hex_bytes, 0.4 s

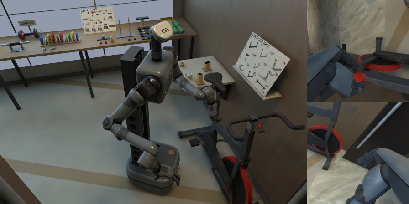R 46 1117 617, 0 100 0, 100 0 -3, 96, tips 17 -13 122, 29 106 123, 6 107 125, -18 107 121. L 443 1166 1130, 63 75 17, 24 -40 88, 19, tips 17 -32 123, 25 -68 125, 6 -67 125, -14 -62 121. Base. Camera 2011, -2 66 75, 100 3 0

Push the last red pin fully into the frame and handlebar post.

8008008008008008000008008008008008008008008008008008008004EA3DA8225B94507BBF4D80080C80B80080080080080D7F7800800800800800800
